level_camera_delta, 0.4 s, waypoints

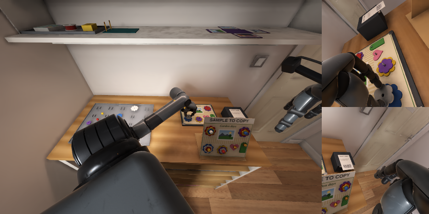R 360 234 197, 0 100 0, 81 0 59, 96, tips 17 -13 122, 29 106 123, 6 107 125, -18 107 121. L 200 574 508, 1 100 2, -96 1 -27, 13, tips 15 -25 124, 25 -64 125, 6 -45 63, -14 -43 56. Base. Head 54 44. Camera 624, 0 70 71, 100 0 0

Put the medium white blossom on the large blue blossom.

R500500500 L501505499504499500487t502491498i499509497m500500500r500500500 B500500500
